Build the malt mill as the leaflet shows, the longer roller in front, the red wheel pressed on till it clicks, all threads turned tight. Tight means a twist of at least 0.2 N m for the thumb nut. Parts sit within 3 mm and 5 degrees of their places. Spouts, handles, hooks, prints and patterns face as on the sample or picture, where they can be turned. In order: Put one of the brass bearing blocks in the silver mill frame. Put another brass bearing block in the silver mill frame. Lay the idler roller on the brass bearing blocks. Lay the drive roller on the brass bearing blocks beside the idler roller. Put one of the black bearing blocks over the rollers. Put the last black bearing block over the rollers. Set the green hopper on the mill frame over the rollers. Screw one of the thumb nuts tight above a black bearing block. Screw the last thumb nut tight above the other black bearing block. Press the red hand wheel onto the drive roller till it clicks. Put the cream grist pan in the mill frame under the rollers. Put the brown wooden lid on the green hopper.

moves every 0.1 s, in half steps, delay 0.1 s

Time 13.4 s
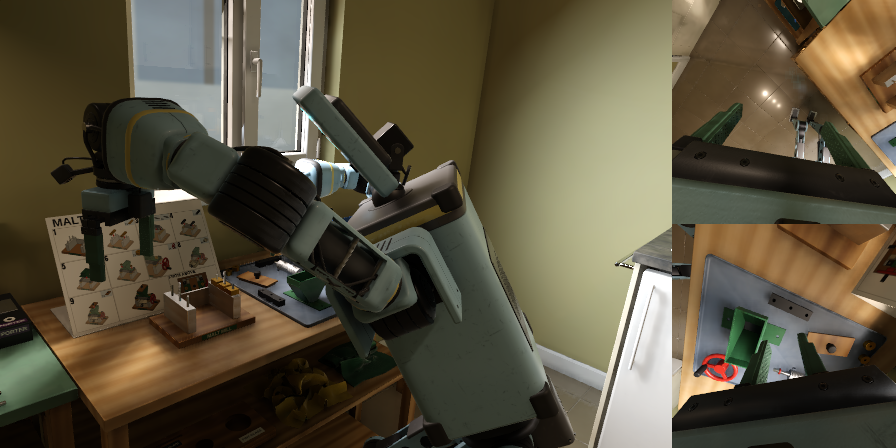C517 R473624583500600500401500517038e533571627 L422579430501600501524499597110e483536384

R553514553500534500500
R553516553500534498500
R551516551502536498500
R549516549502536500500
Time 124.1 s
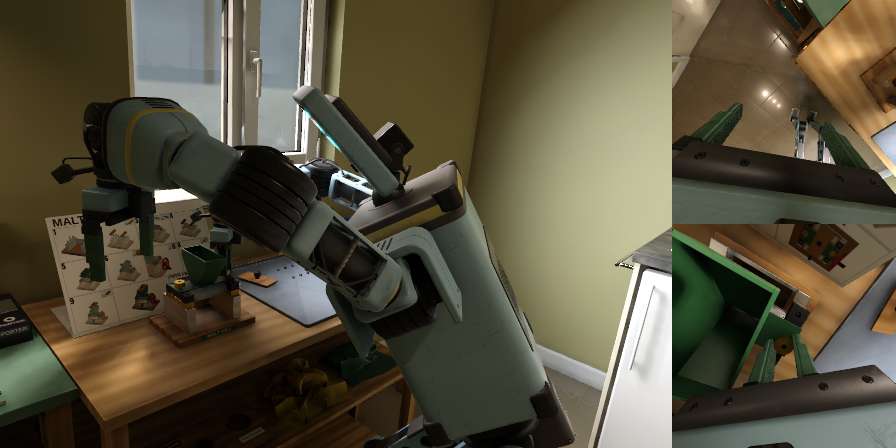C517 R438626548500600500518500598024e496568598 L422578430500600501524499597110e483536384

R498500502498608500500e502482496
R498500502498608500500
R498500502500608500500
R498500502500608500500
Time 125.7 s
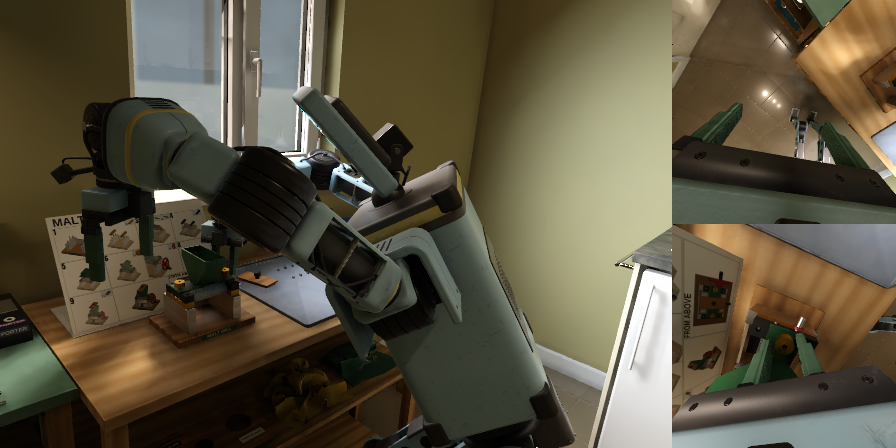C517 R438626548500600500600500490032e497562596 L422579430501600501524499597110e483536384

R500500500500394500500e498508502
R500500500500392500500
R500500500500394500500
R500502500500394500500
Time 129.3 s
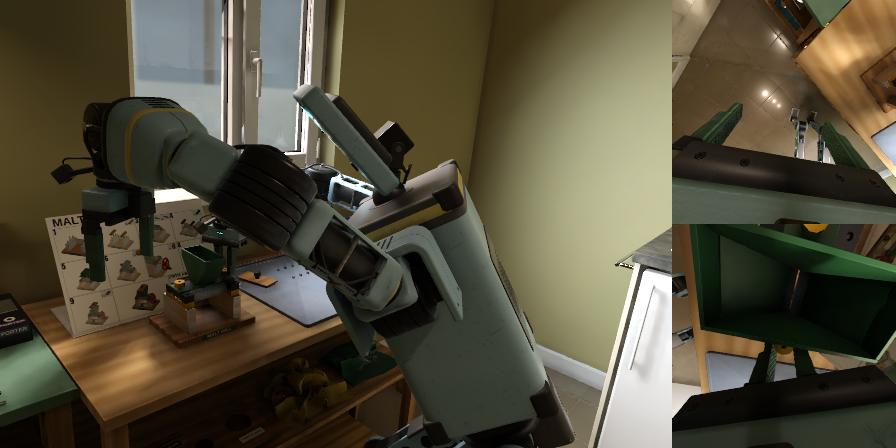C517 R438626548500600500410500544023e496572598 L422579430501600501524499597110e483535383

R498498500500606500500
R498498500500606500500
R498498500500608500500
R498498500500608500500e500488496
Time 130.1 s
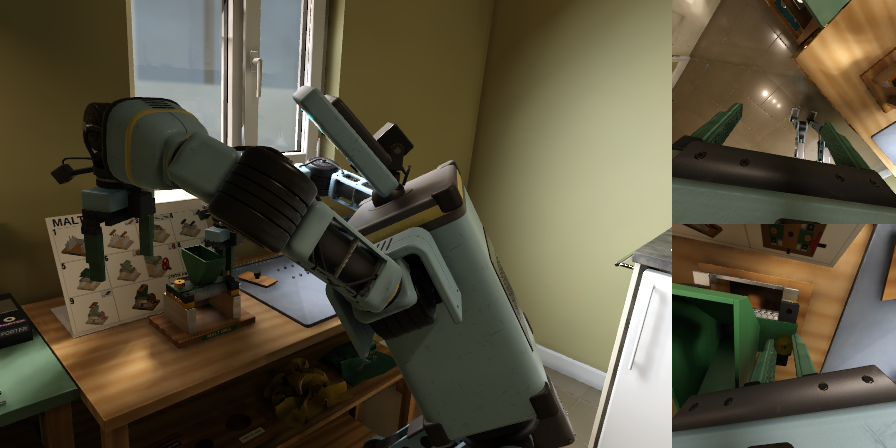C517 R438626548500600500548500588023e496568598 L422579430500600501524499597110e483536384

R498498502500608500500
R498498502500606500500
R498498502500606500500e502480494
R498498502500608500500
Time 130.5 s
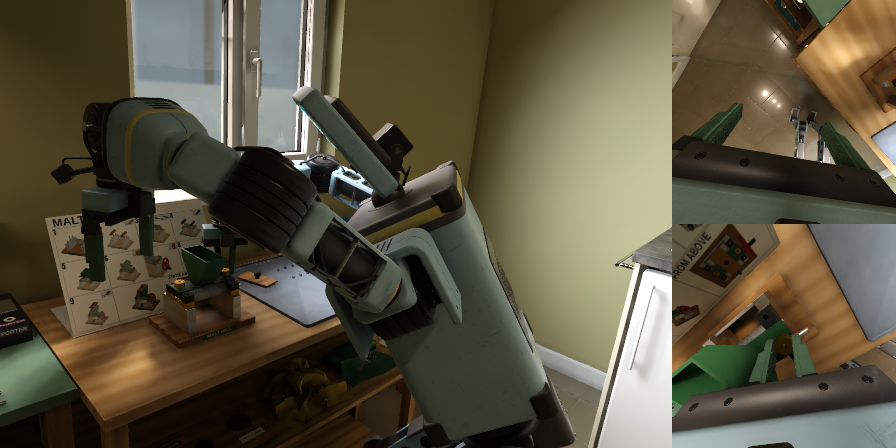C517 R438627548500600500597500525023e497565597 L422578430500600501524499597110e483536384

R498498502500608500500
R498498502500600500500
R498498502500562500500
hold
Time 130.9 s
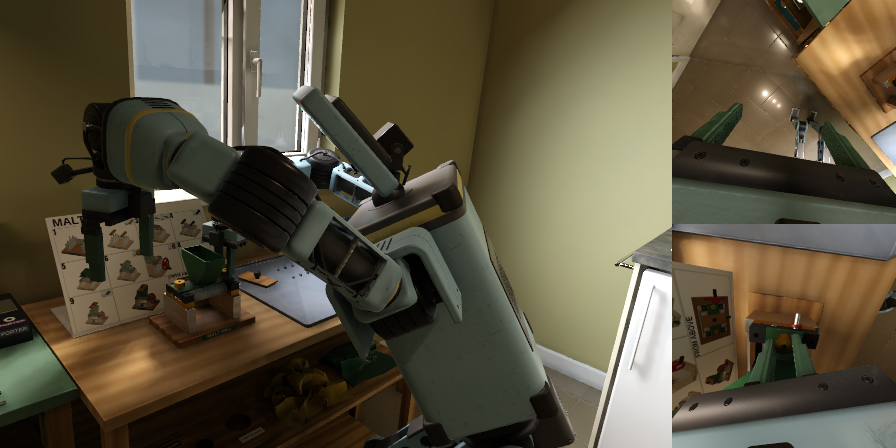C517 R438627548500600500588500453023e497561596 L422579430501600501524499597110e483536384

hold
hold
R500498502500456500510
R500498502500410500509
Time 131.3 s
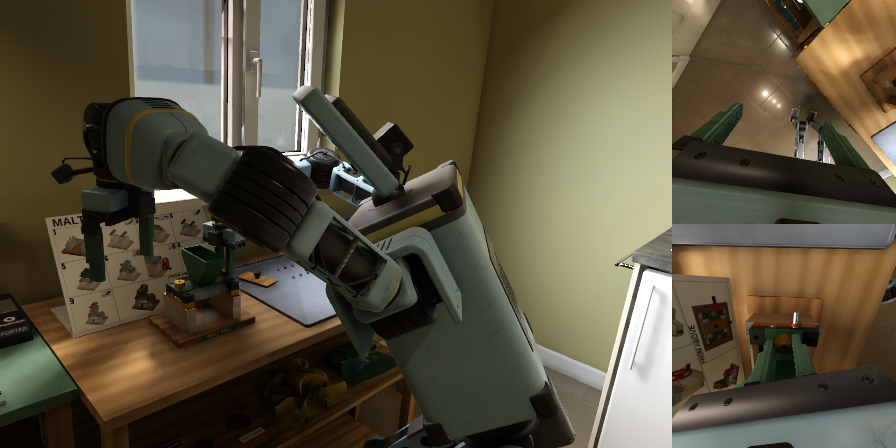C517 R438627548500600500588500453023e497561595 L422579430501600501524499597110e483536384

R500498502500394500500
R500500500500394500500e500510504
R500500498500392500500
R500500500500392500500
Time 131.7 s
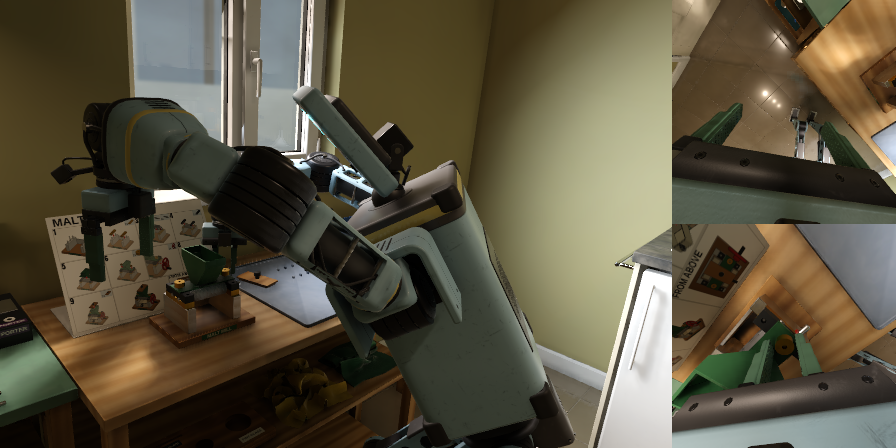C517 R438626548500600500595500530032e497564597 L422579430501600501524499597110e483536384

R500500500500394500500
R500500500500394500500
R500500500500394500500e500506502
R500502500500392500500
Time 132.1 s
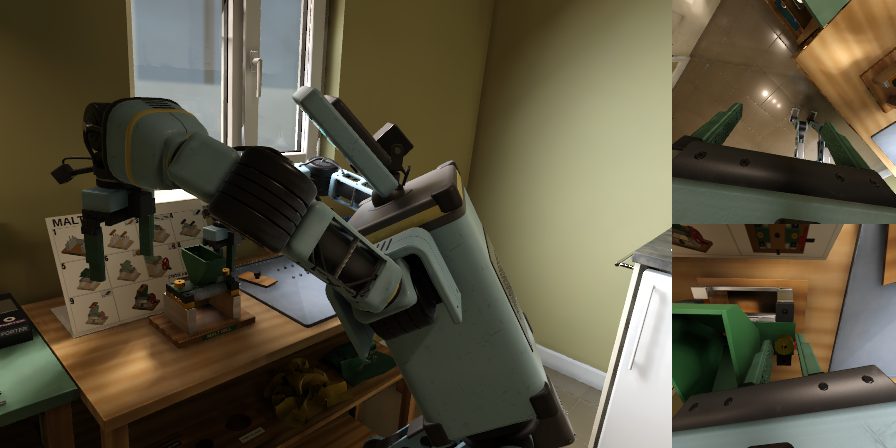C517 R438626548500600500544500590032e496567597 L422579430501600501524499597110e483536384

R500500500500392500500
R500500500500394500500
R500500500500394500500
R500500500500394500500e498506500
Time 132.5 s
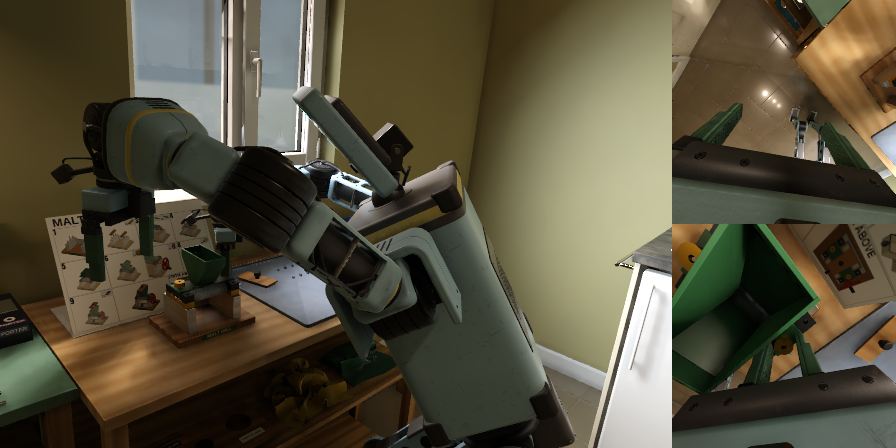C517 R438626548500600500465500593032e496569598 L422579430501600501524499597110e483536384

R500500500500394500500
R500500500500394500500
R500502500500394500500
R500500500498394500500
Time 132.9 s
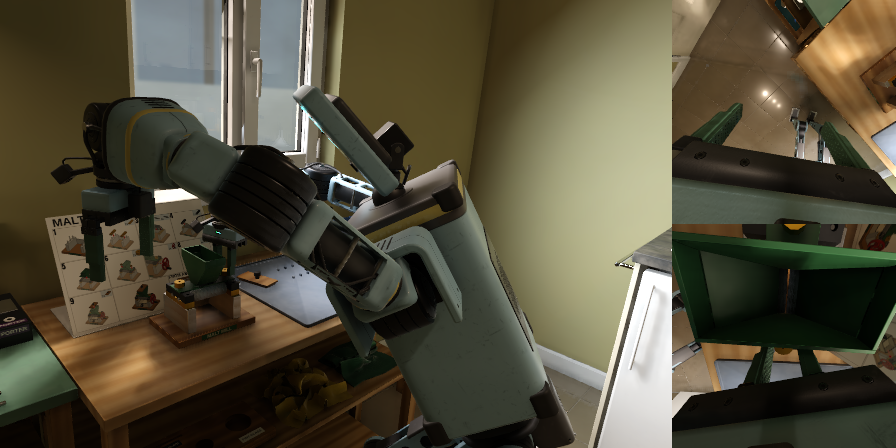C517 R438626548500600501408500539032e496571598 L422579430501600501524499597110e483536384

R500500500498392500500e502504502
R500500500500392500500
R500500500500394502500
R500500500500394500500
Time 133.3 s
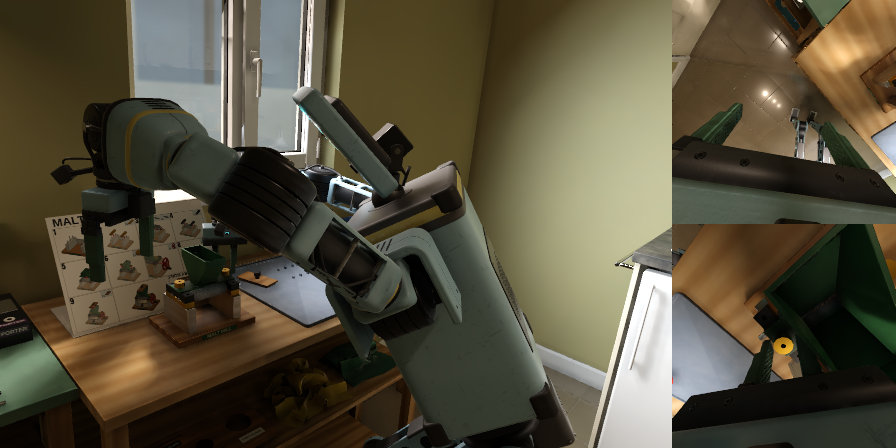C517 R437626548500600500409500459032e496573598 L422579430501600501524499597110e483536384

R500500500500394500500
R500500498500394500500e500502500
R500500500500394500500
R500500500500402500500
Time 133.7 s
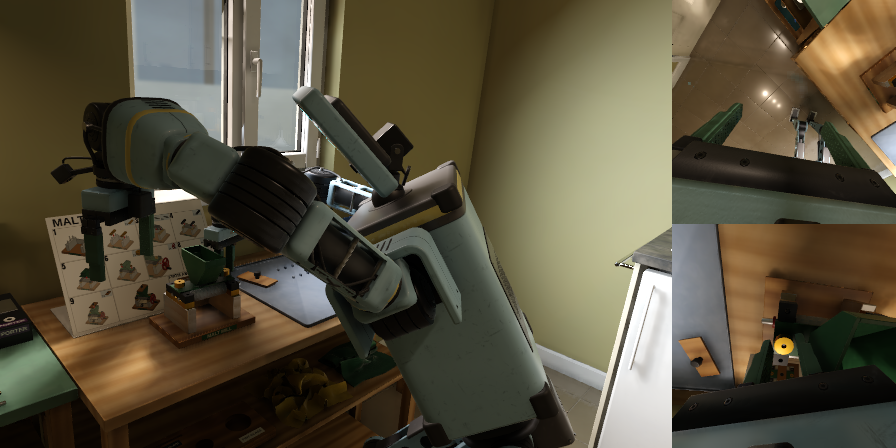C517 R438626548500600500466500406032e495575599 L422578430500600501524499597110e483536384

R500502500500438500500
R500500500500486500492
R500500500500542500500
R500500500500586500492e500488500
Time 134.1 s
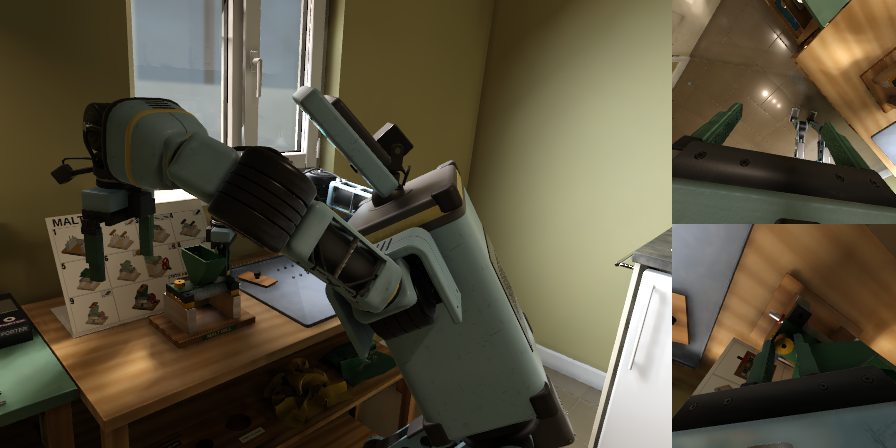C517 R437626548500600500497500400025e495576599 L422579430501600501524499597110e483536384

R500500500500604500500
R500500500500606500492
R500500500500606500500
R500500500500606500492
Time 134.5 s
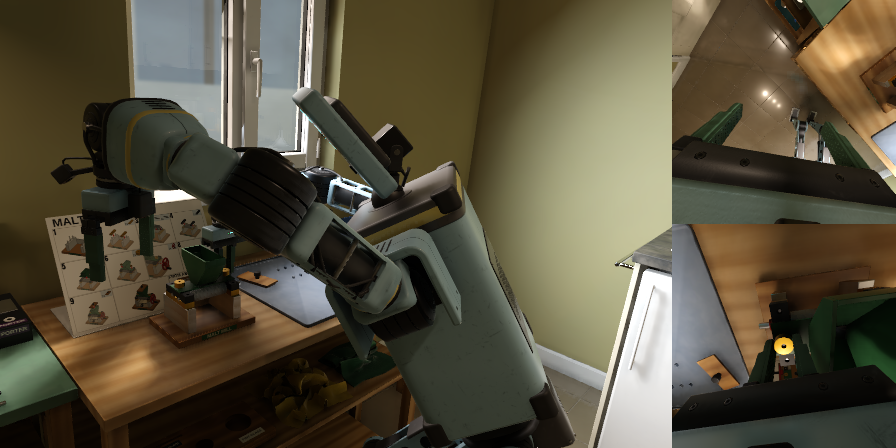C517 R438626548500600500428500431024e496574599 L422579430501600501524499597110e483536384

R500500500500606500500
R500498500500608500500e500490498
R500498500500608498500
R500498500500606498500
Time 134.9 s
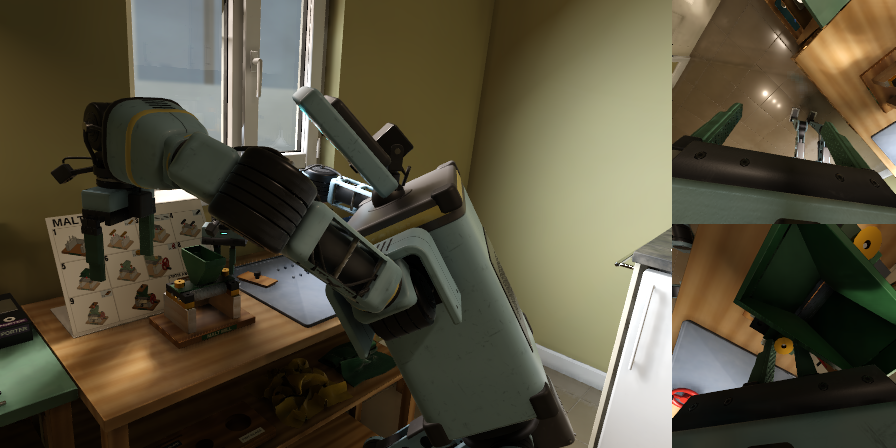C517 R438626548499600500400499505024e496573599 L422578430500600501524499597110e483536384

R498498500500606500500e500486496
R498498500500606500500
R498498500500608500500
R498498500500606500500
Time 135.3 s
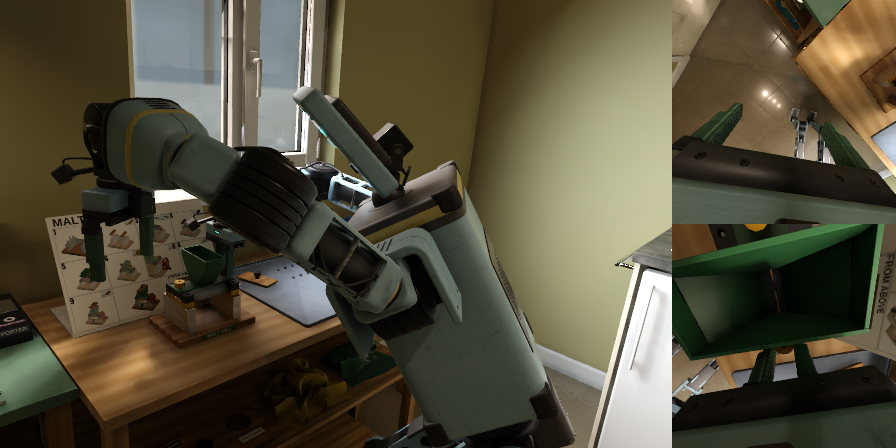C517 R438626548500600500435500576024e496571598 L422579430501600501524499597110e483536384

R498498500500606500500e498486494
R498498500500606500500
R498498500500608500500
R498498500500606500500
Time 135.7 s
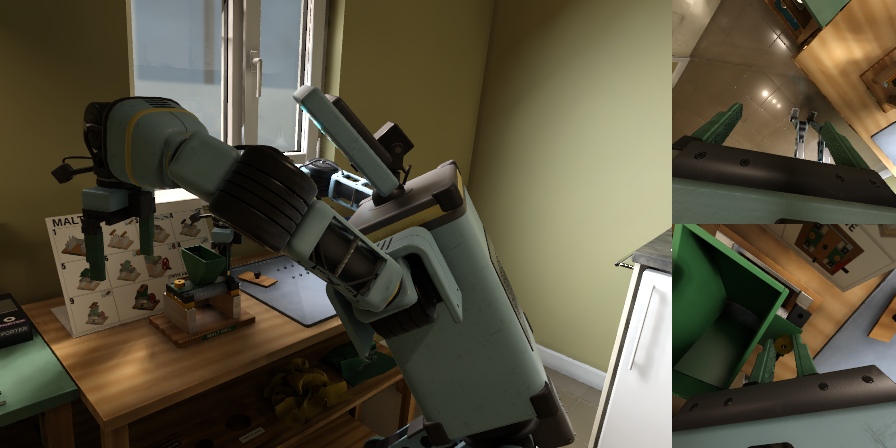C517 R438627548500600500510500600024e496568598 L422578430500600501524499597110e483536384

R498498502500608500500e502484496
R498498502500608500500
R498498502500606500500
R498498502500606500500
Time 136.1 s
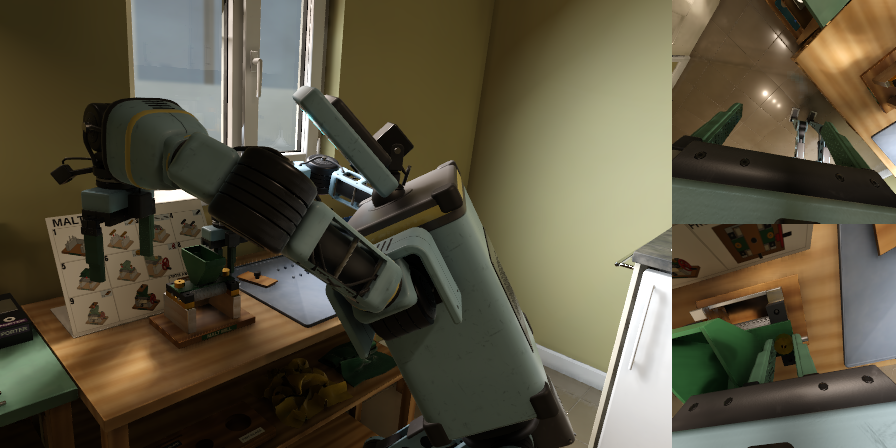C517 R438627548500600500579500561024e496566597 L422579429501600501524499597110e483536384

R498498502500608500500
R498498502500608500500e502482494
R498498502500606500500
R498498502500600500500
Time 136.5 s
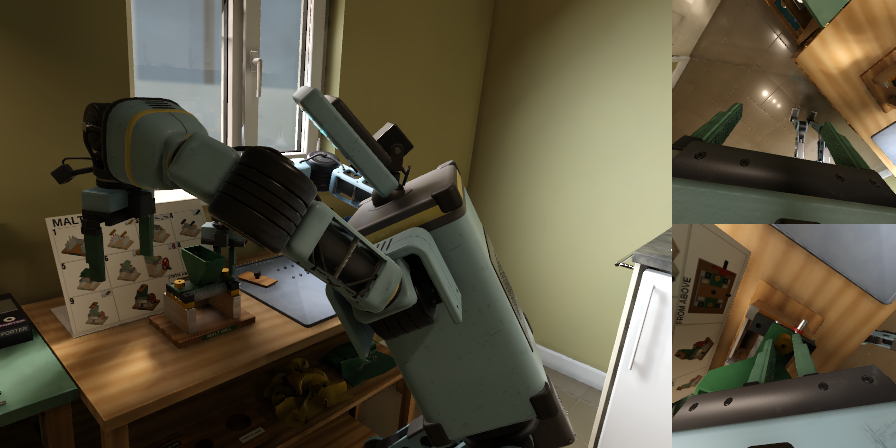C517 R438627548500600500599500485024e497563596 L422579430501600501524499597110e483536384

R498498502500562500500
R500498502500522500500
hold
hold
